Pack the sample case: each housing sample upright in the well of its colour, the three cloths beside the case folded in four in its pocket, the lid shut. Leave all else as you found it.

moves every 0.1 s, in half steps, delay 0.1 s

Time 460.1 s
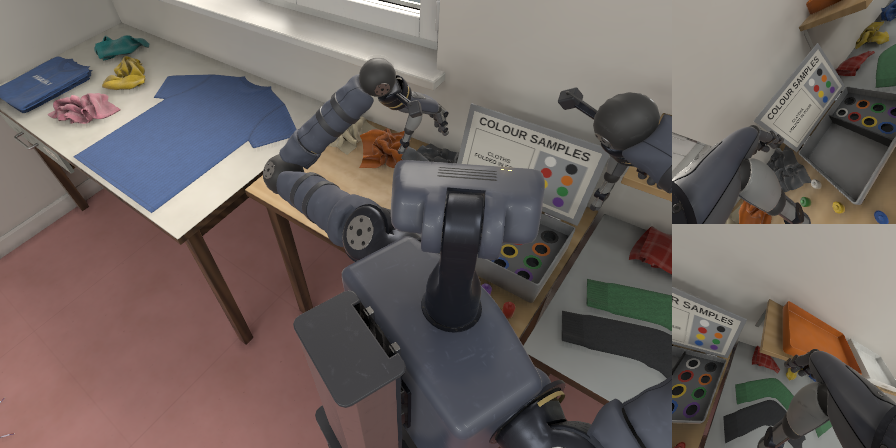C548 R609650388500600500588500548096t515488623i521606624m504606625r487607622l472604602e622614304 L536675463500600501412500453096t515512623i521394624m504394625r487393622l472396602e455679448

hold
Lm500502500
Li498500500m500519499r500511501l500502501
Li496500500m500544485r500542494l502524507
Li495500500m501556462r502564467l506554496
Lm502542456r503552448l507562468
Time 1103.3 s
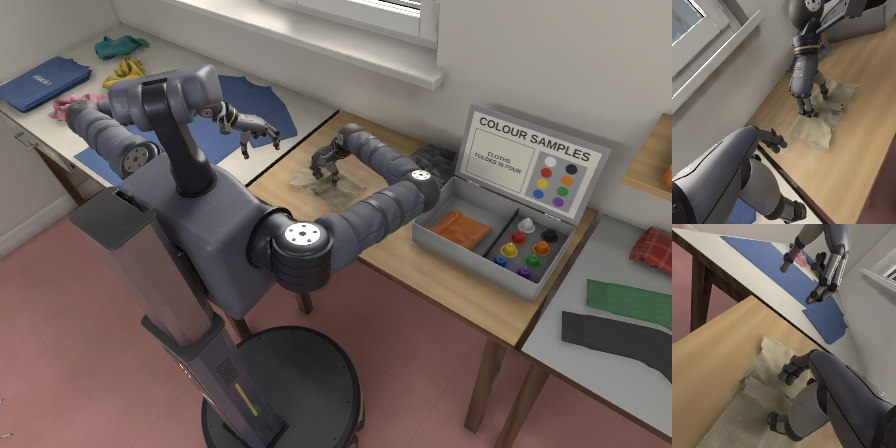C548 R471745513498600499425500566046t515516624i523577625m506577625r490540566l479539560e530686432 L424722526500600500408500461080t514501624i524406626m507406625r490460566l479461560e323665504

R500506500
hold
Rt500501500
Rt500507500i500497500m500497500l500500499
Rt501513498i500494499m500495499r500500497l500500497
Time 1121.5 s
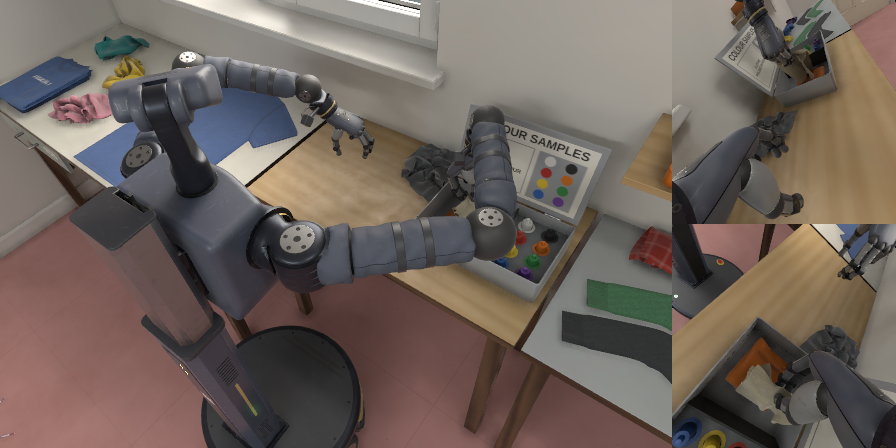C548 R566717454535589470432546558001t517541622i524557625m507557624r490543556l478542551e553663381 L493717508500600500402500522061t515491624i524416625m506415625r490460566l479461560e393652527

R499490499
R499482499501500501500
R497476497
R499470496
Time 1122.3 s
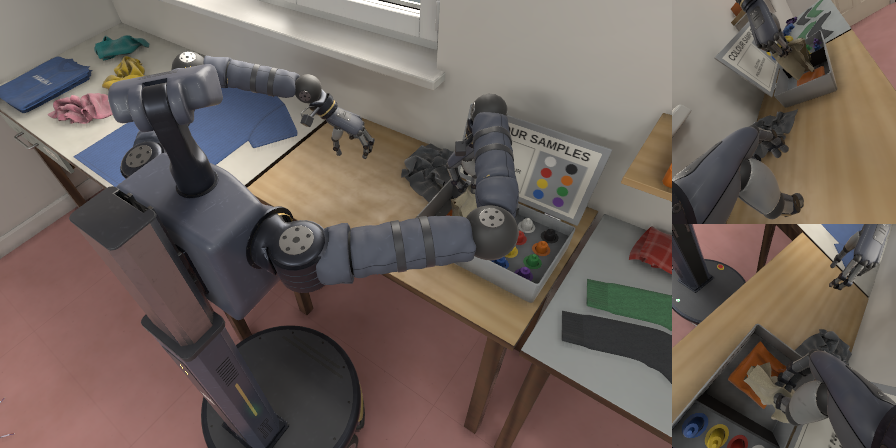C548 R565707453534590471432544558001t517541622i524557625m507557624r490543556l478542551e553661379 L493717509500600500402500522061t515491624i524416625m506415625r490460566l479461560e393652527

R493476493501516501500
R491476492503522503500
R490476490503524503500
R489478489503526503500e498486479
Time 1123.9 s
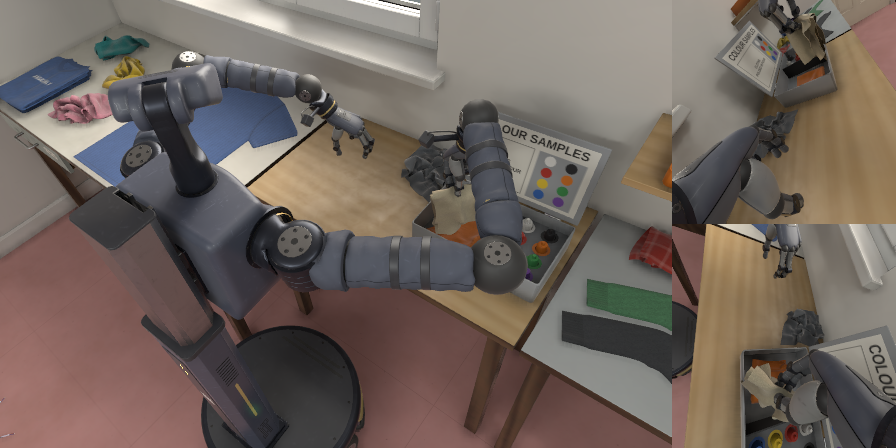C548 R553698441505594465487535593001t516542622i524557625m507557625r490543556l478542551e551659359 L493717508500600500402500522061t515491624i524416625m506415625r490460566l479461560e393652527

R483500483503526500500
R483500483503526500500
R484498482503526500500
R483498480503528500500
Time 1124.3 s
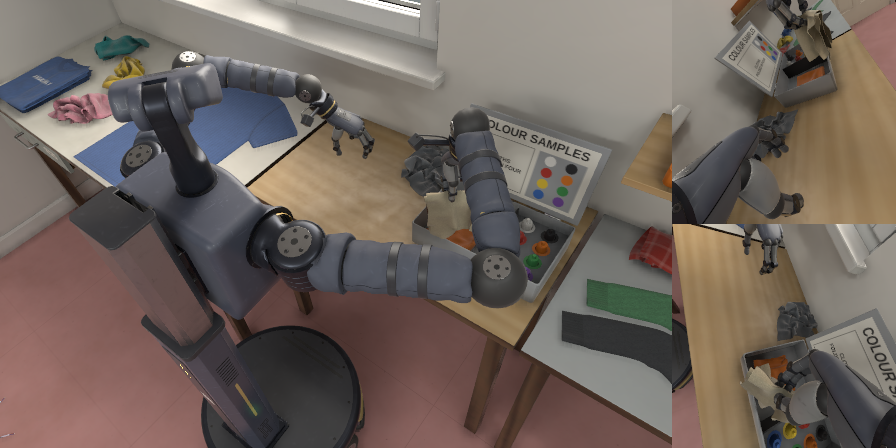C548 R550698438500594467503533594001t516542622i524557625m507557625r490543556l478542551e550659355 L493717509500600500402500522061t515491624i524416625m506415625r490460566l479461560e393652527

R483500480503528500500
R483500480501526501500
R483500480501524501500
R481502479503524500500
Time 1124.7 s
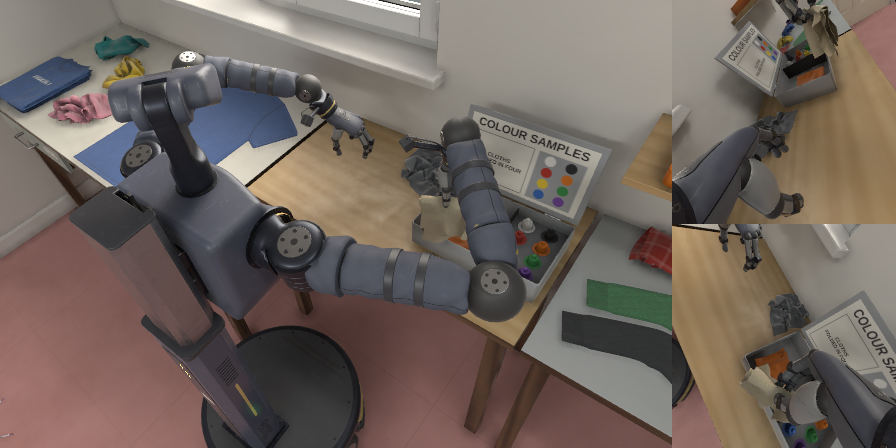C548 R546698434493595469522532592001t516542622i524557625m507557625r490543556l478542551e548660349 L493717508500600500402500522061t515491624i524416625m506415625r490460566l479461560e393652527

R480504478501524499500
R477506475501522499500
R479508476501520499500
R487508485500512500500
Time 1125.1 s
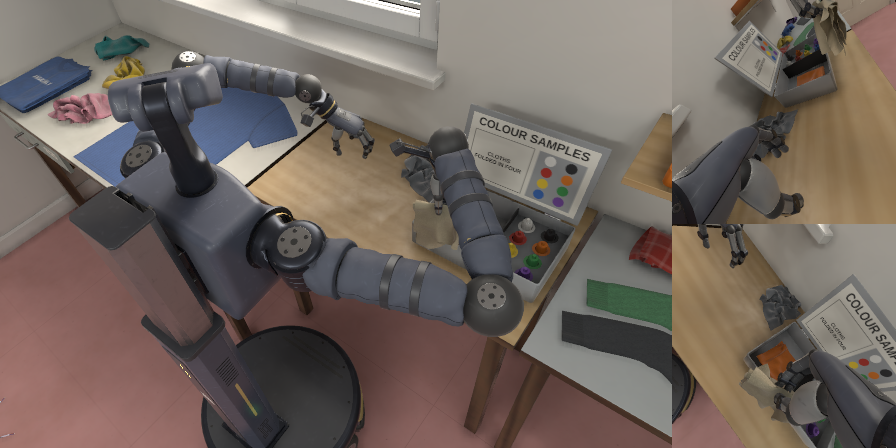C548 R541699429489595472537530588001t516542622i524557625m507557625r490543556l478542551e546661343 L493717509500600500402500522061t515491624i524416625m506415625r490460566l479461560e393652527

hold
hold
R499500501500500500500
hold
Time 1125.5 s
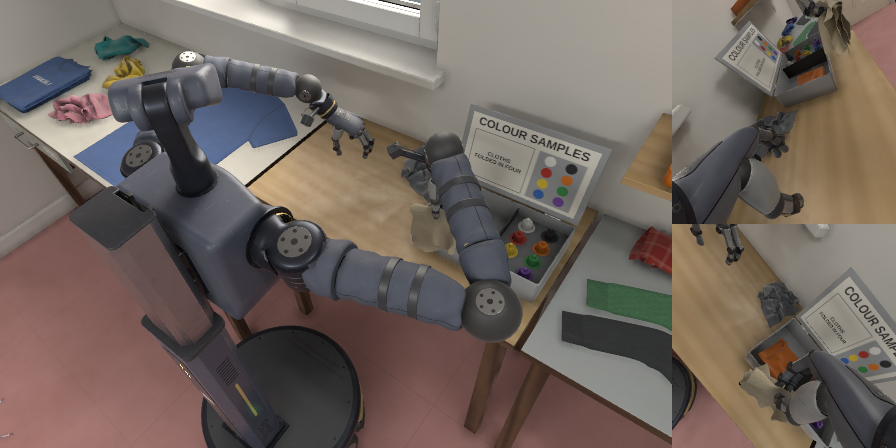C548 R540700428488595473541530586001t516542622i524557625m507557625r490543556l478542551e545662341 L493717509500600500402500522061t515491624i524416625m506415625r490460566l479461560e393652527

hold
hold
hold
hold
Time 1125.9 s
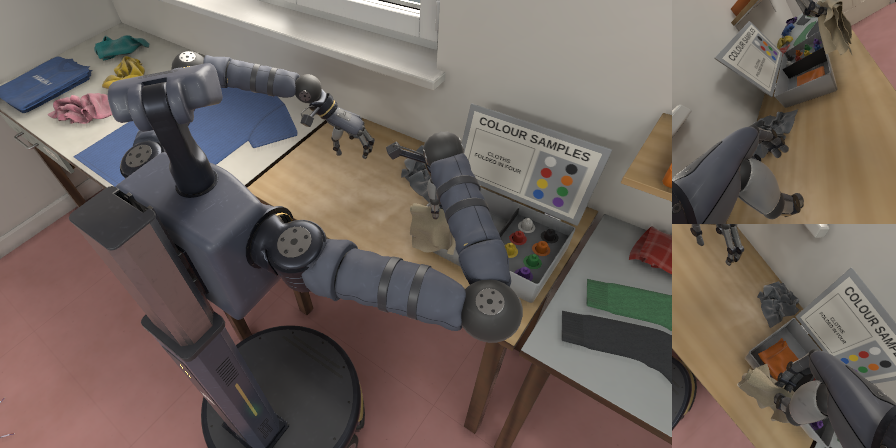C548 R540700428488595473541530586001t516542622i524557625m507557625r490543556l478542551e545662341 L493717508500600500402500522061t515491624i524416625m506415625r490460566l479461560e393652527

hold
R491506489501510499500
R483512480501518499500
R481518476503522500500
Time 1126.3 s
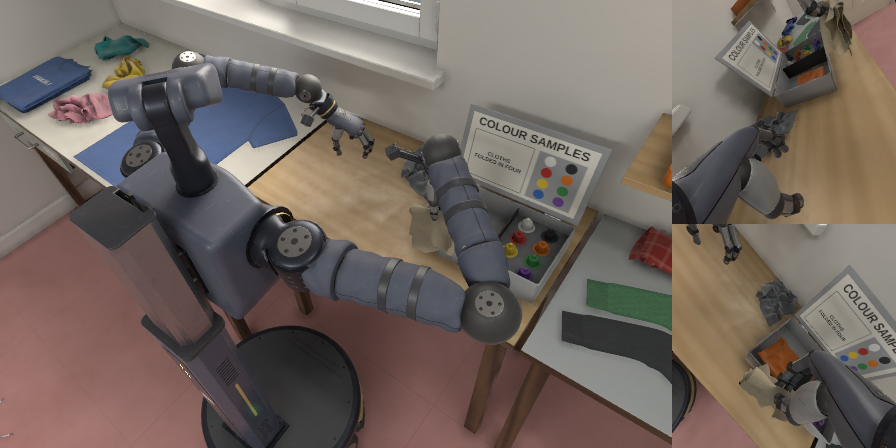C548 R539700427487596474545529585001t516542622i524557625m507557625r490543556l478542551e545662341 L493717509500600500402500522061t515491624i524416625m506415625r490460566l479461560e393652527

R483518478503522500500
R486520483501520499500
R489522489500516500500
R493528490500512500500
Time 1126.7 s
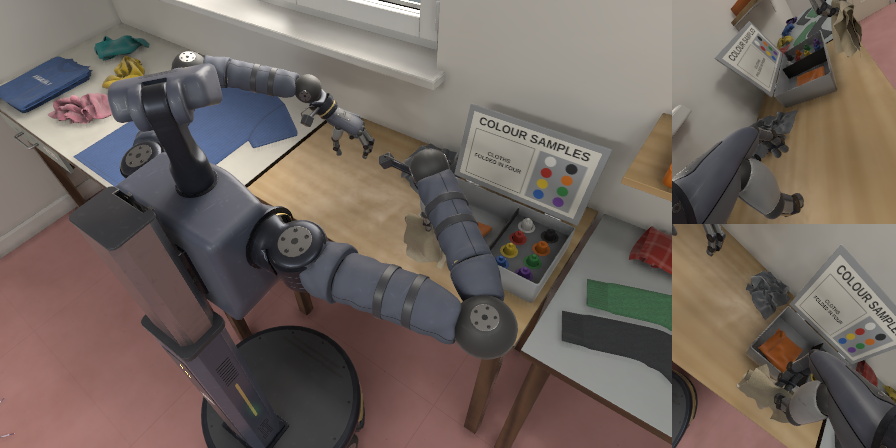C548 R535705423484596477557528577001t516542622i524557625m507557625r490543556l478542551e542663336 L493717508500600500402500522061t515491624i524416625m506415625r490460566l479461560e393652527

R496530493500508500500
R496532493500506500500
R496532496500504500500
R500530500499504501500
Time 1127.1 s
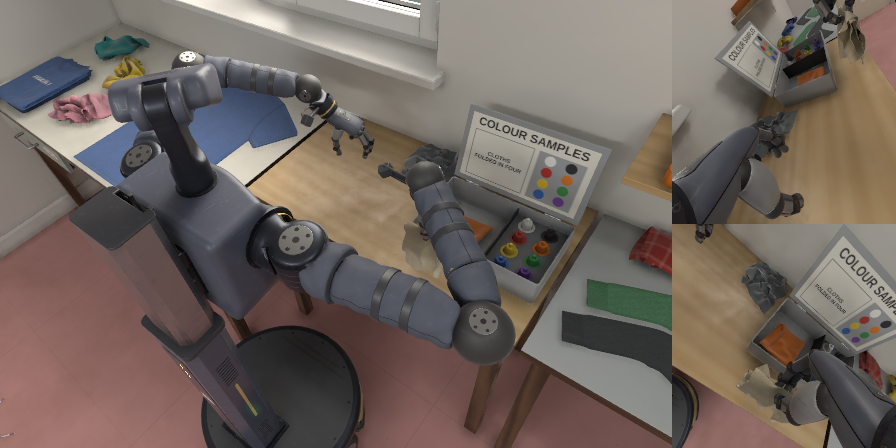C548 R534711421482596479562528574001t516542622i524557625m507557625r490543556l478542551e541664334 L493717508500600500402500522061t515491624i524416625m506415625r490460566l479461560e393652527

R506526506497502503500
R511522514497500503500
R516520518496500501500
R519518524496500501500
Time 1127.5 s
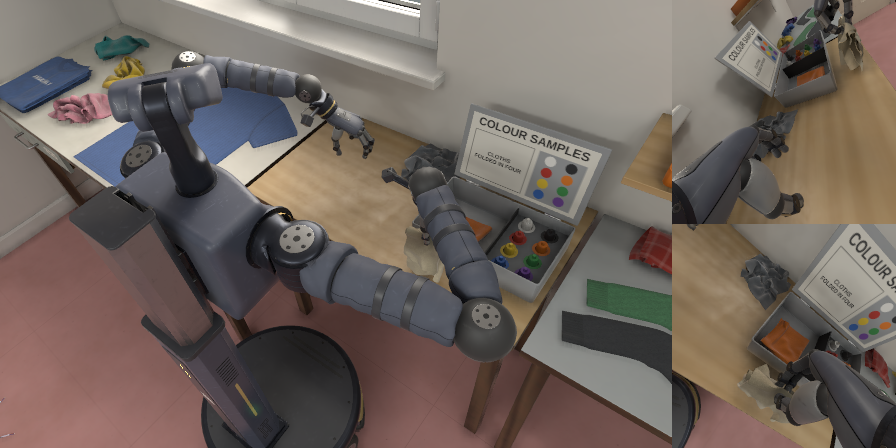C548 R536717423480595477562530573001t516541622i524557625m507557625r490543556l478542551e542665335 L493717508500600500402500522061t515491624i524416625m506415625r490460566l479461560e393652527

R520518525496500504500
R520518525496500504500e516494530 Le500502500
R521516524497500503500
R520512522497500503500
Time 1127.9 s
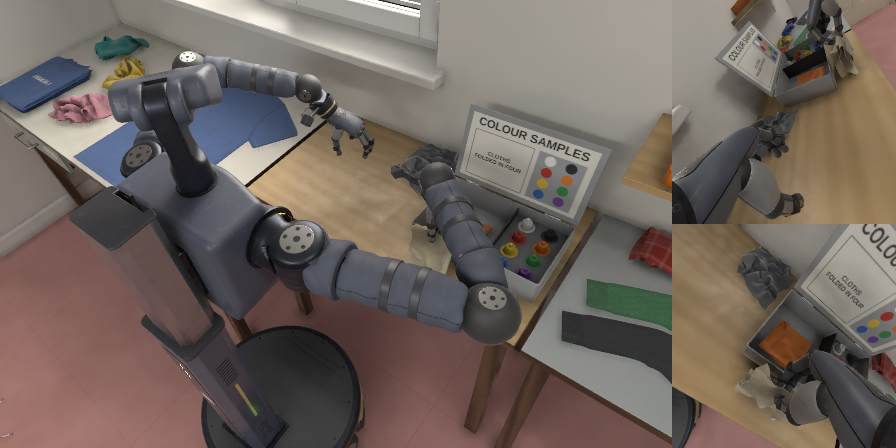C548 R540721428478594474561534571001t516541622i524557625m507557625r490543556l478542551e545665342 L493717508500600500402500522061t515491624i524416625m506415625r490460566l479461560e393652527

R519514521496500504500
R519514524496500504500
R519512524496500501500
R520510522496500501500
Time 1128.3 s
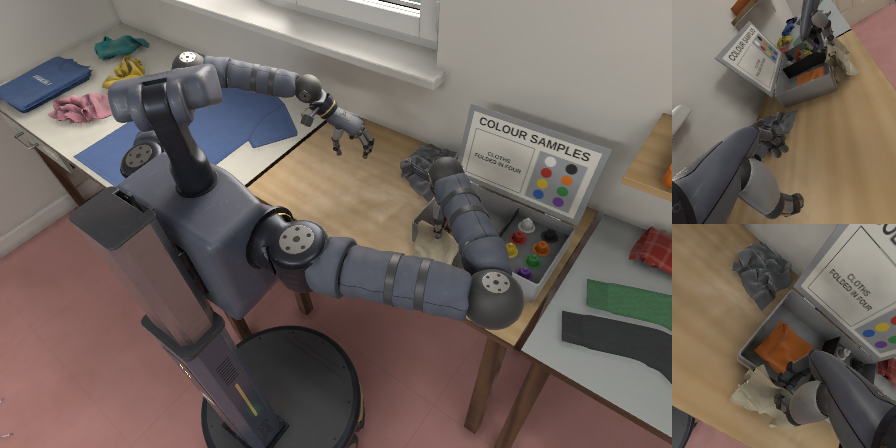C548 R544723433475592471560538570001t516541622i524557625m507557625r490543556l478542551e548664348 L493717508500600500402500522061t515491624i524416625m506415625r490460566l479461560e393652527

R521510524497500503500
R521508524
R519506524499500501500
R519504524
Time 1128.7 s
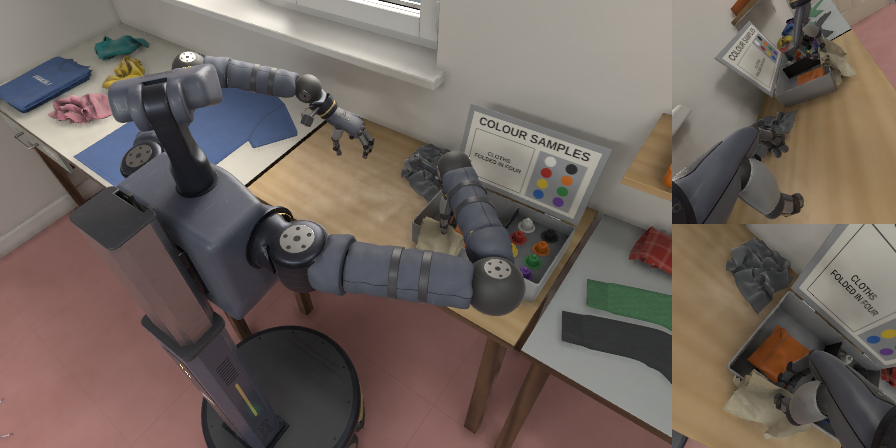C548 R548725438474591469559541569001t516541622i524557625m507557625r490543556l478542551e550665354 L493717509500600500402500522061t515491624i524416625m506415625r490460566l479461560e393652527

R521506524
R521506524500500500500
R521506524
R520504525
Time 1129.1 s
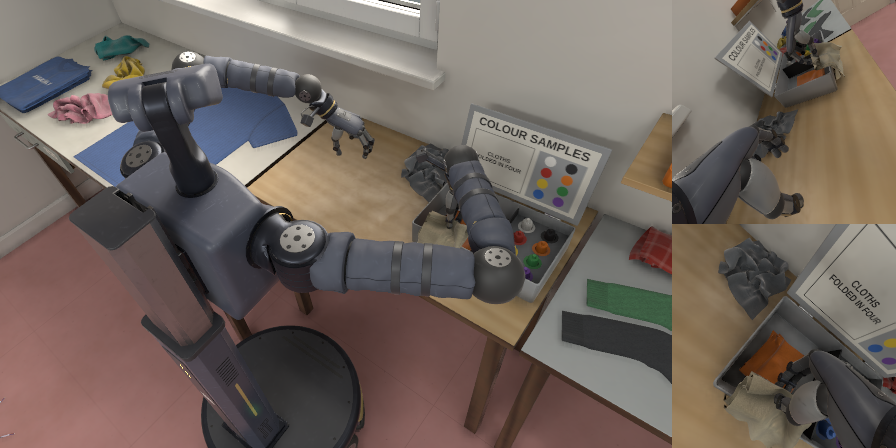C548 R553727443473591468559542569001t516541622i524557625m507557625r490543556l478542551e552665360 L493717508500600500402500522061t515491624i524416625m506415625r490460566l479461560e393652527

R520504522
R519504521
R516504518e503496517
R510502513501500499500e503496511
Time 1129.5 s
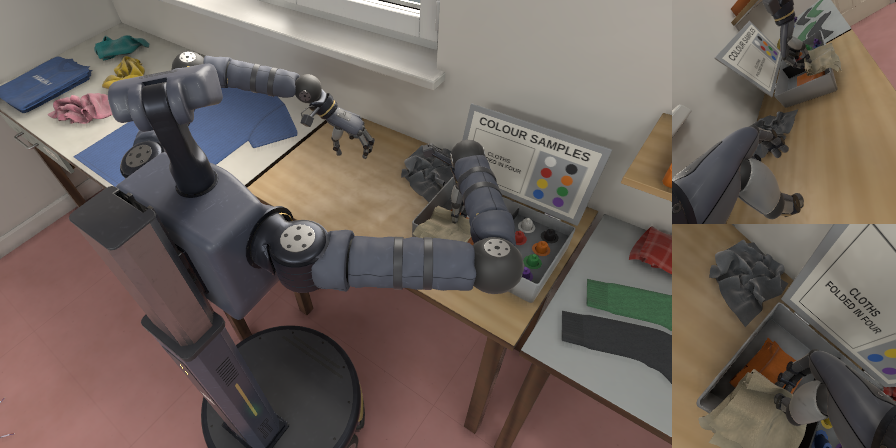C548 R557728448473591468559542569001t516541622i524557625m507557625r490543556l478542551e553666365 L493717509500600500402500522061t515491624i524416625m506415625r490460566l479461560e393652527

R506502508e501498504
Re501500501
hold
hold
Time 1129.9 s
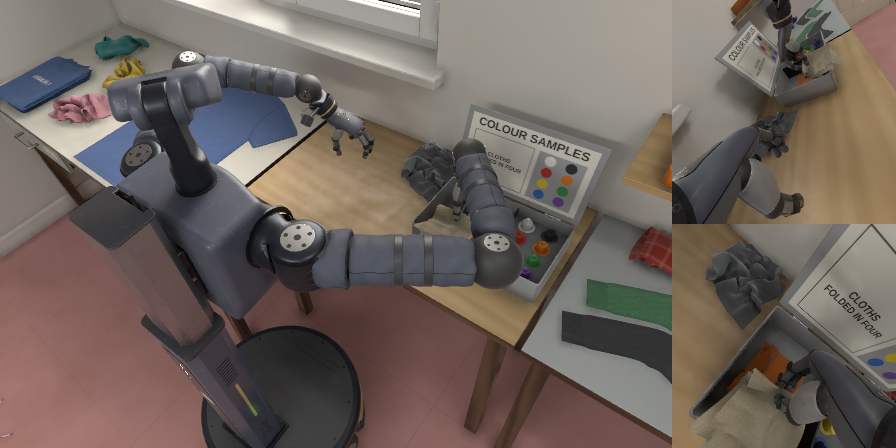C548 R558728449474591469559541569001t516541622i524557625m507557625r490543556l478542551e553665367 L493717509500600500402500522061t515491624i524416625m506415625r490460566l479461560e393652527

hold
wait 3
R501500501
hold
R504502504501500499500
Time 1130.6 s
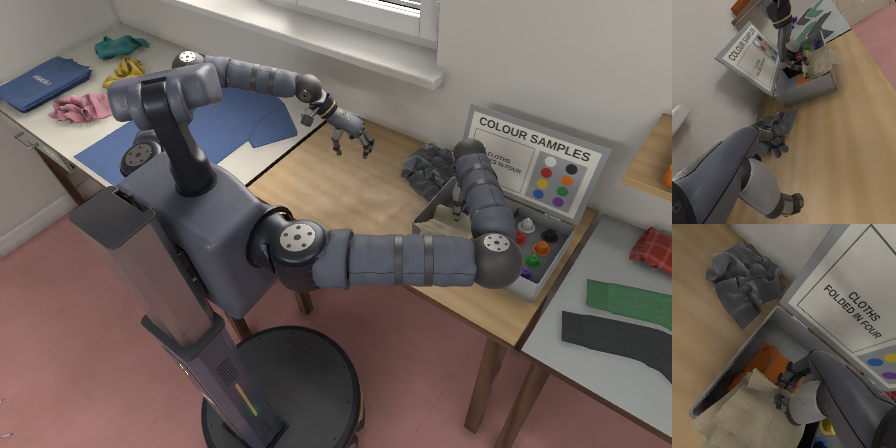C548 R558728449474591469559541569001t516541622i524557625m507557625r490543556l478542551e553665367 L493717508500600500402500522061t515491624i524416625m506415625r490460566l479461560e393652527

R507502504
R509504506503500497500
R509504508
R509506508503500497500
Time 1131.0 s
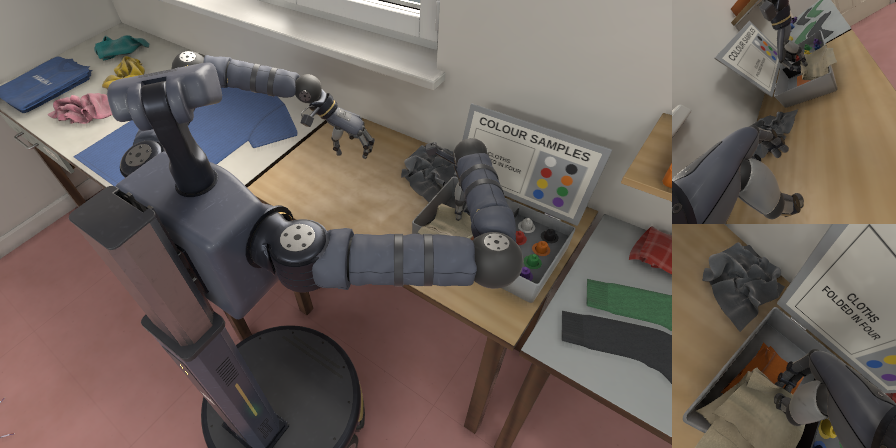C548 R560728450475592470560539570001t516541622i524557625m507557625r490543556l478542551e553665367 L493717509500600500402500522061t515491624i524416625m506415625r490460566l479461560e393652527

R507506507
R506508506503500497500
R507508507504500496500
R506508506506500497500
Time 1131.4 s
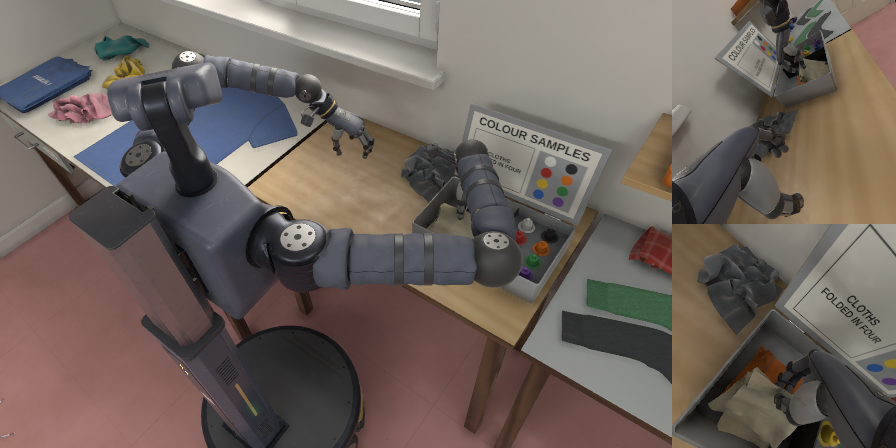C548 R561730452476593471560537571001t516541622i524557625m507557625r490543556l478542551e553666368 L493717509500600500402500522061t515491624i524416625m506415625r490460566l479461560e393652527

R506508506506500497500
R506510506504500496500
R504510504504500496500
R504512504504500496500
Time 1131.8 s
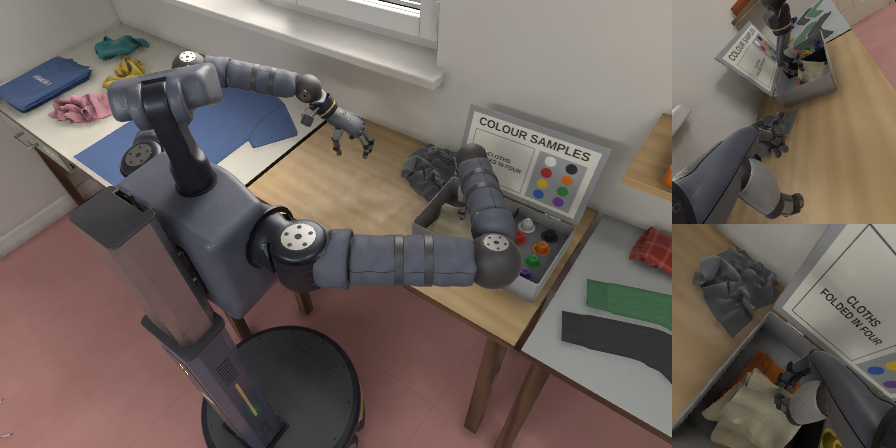C548 R563732454479594475561533572001t516541622i524557625m507557625r490543556l478542551e553667368 L493717508500600500402500522061t515491624i524416625m506415625r490460566l479461560e393652527

R503512503504502496500
R503512503506502494500
R503510503507500496500
R503510503506500497500
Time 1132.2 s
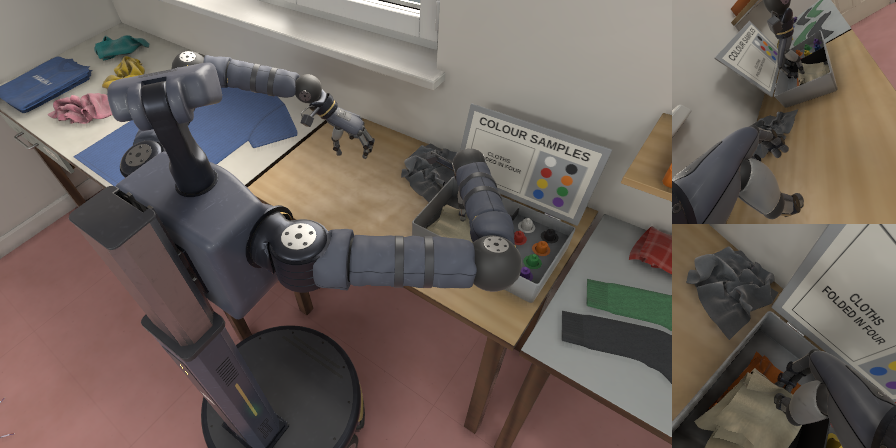C548 R564735455482596478563528573001t516541622i524557625m507557625r490543556l478542551e553668367 L493717509500600500402500522061t515491624i524416625m506415625r490460566l479461560e393652527

R501510501503500497500
R501508501503500497500
hold
hold
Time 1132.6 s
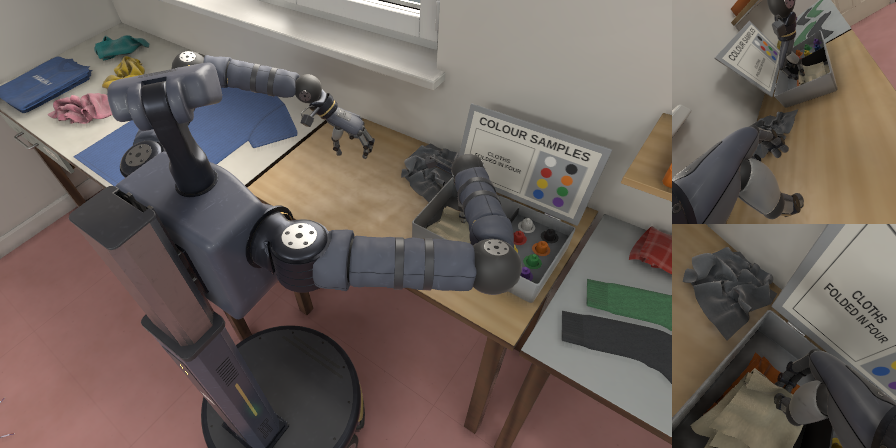C548 R564737455484597481563525574001t516542622i524557625m507557625r490543556l478542551e553669366 L493717509500600500402500522061t515491624i524416625m506415625r490460566l479461560e393652527

hold
R497500500
hold
R496498501
R493498501
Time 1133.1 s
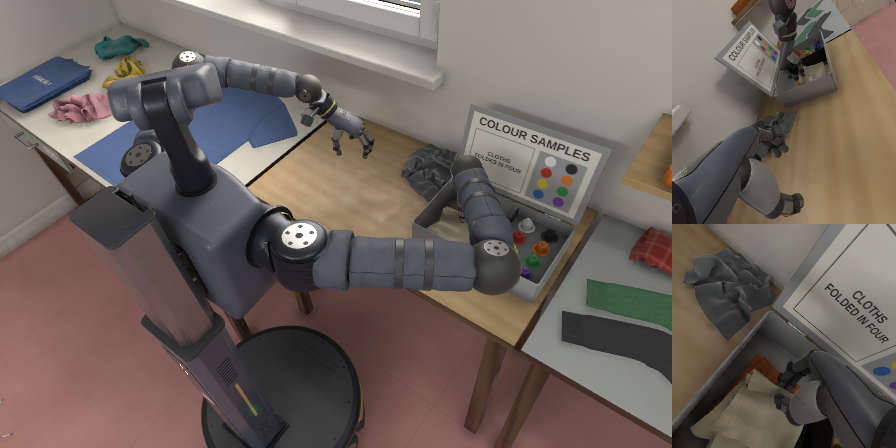C548 R564737455484597481563525574001t516542622i524557625m507557625r490543556l478542551e553669366 L493717509500600500402500522061t515491624i524416625m506415625r490460566l479461560e393652527

R492498503500502500500
R490498504
R490498504
R490498501500502500500
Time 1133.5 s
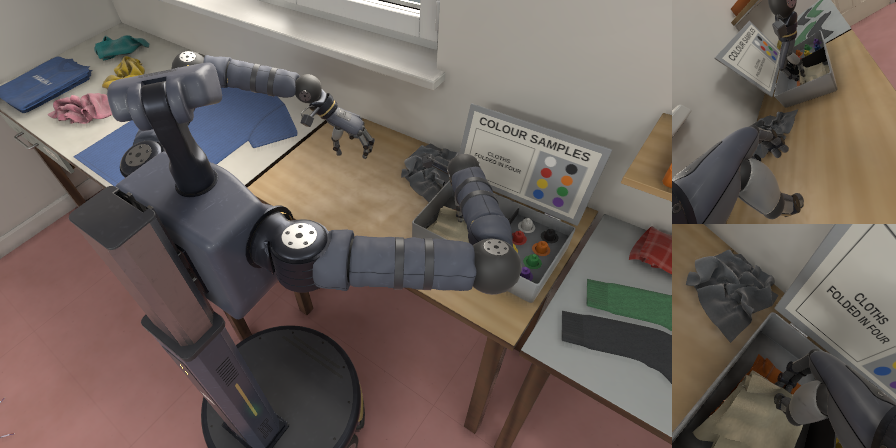C548 R562737456484597481564525573001t516541622i524557625m507557625r490543556l478542551e553669367 L493717508500600500402500522061t515491624i524416625m506415625r490460566l479461560e393652527

R490498501
R490500501
R490500501500502500500
R490500501
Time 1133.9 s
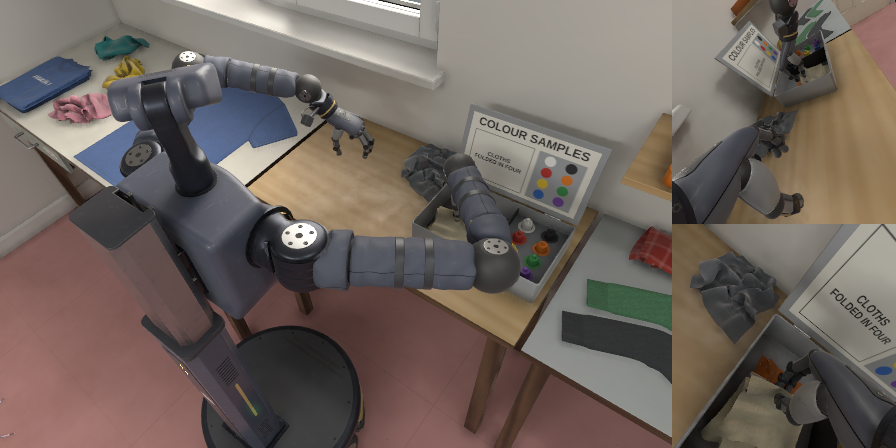C548 R560736456484597482565525572001t516541622i524557625m507557625r490543556l478542551e553669367 L493717508500600500402500522061t515491624i524416625m506415625r490460566l479461560e393652527

R490500501
R490502501
hold
R497500500
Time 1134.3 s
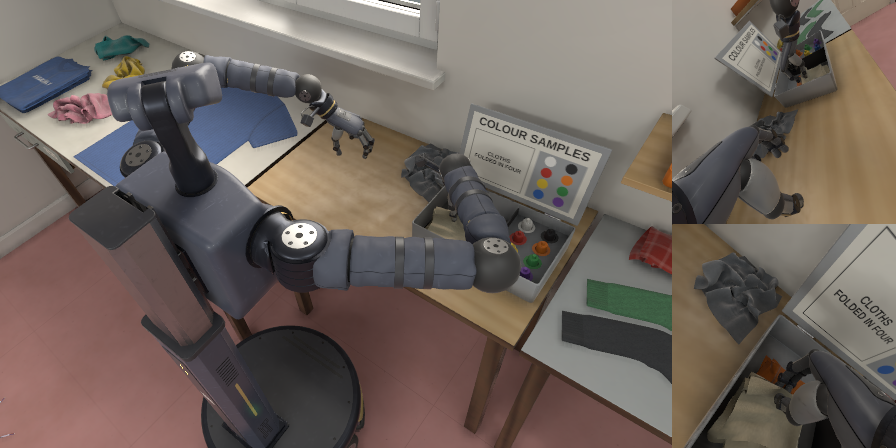C548 R558737457484597482565525572001t516541622i524557625m507557625r490543556l478542551e553669368 L493717508500600500402500522061t515491624i524416625m506415625r490460566l479461560e393652527

R497500500500502500500
hold
R500500500
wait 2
R500500500500508500500
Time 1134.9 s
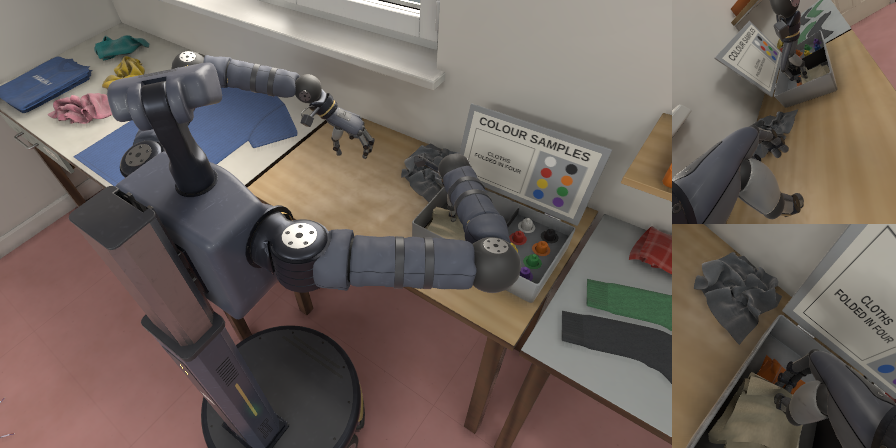C548 R558737457484597482566525571001t516541622i524557625m507557625r490543556l478542551e553669368 L493717509500600500402500522061t515491624i524416625m506415625r490460566l479461560e393652527

R500500500500514500500e501490504
R499500499500518500500
R499500499501518499500
R499500499500516500500
